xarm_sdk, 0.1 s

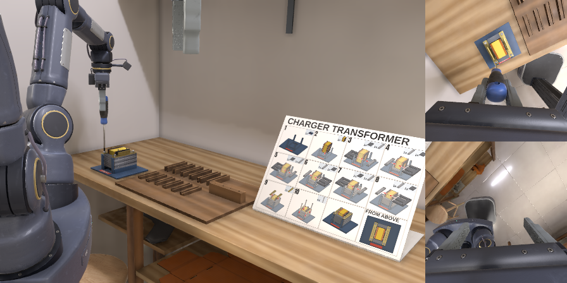R 346 -279 481, 0 0 -100, 0 -100 0, 110. L 183 614 240, -2 0 -100, 6 -100 0, 31. Base. Camera 260 -889 493, 20 95 -25, 98 -20 3
right.set_servo_cartesian([345.7, -279.4, 481.3, -180.0, 0.1, 0.0])
right.set_gripper_position(850)
left.set_servo_cartesian([182.8, 614.5, 240.1, 179.8, 0.9, 3.4])
left.set_gripper_position(243)
base.move(0.0, 0.0, 0.0)

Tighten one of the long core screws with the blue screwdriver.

right.set_servo_cartesian([345.7, -279.3, 481.4, -180.0, 0.0, 0.0])
left.set_servo_cartesian([182.7, 614.2, 237.6, 179.8, 1.0, -26.6])
left.set_gripper_position(171)
